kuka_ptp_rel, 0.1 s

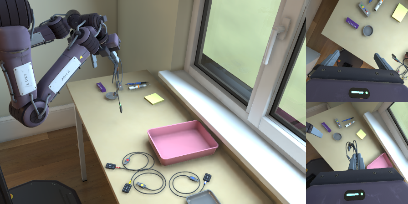R joints -3 1 -20 130 -26 -94 -10, 451 -60 311, 52 16 -84, 72 -61 34, 3. L joints -8 7 -17 125 9 -106 35, 399 152 215, 15 -1 -99, 42 -90 8, 110. Torso joints 868. Base. Camera -9 -1004 822, 48 68 -56, 84 -54 7

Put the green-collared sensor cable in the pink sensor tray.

R: PTP_REL {A1 0.29, A2 0.27, A3 0.41, A4 0.01, A5 1.18, A6 0.00, A7 1.99}
R: GRIP(0.4)
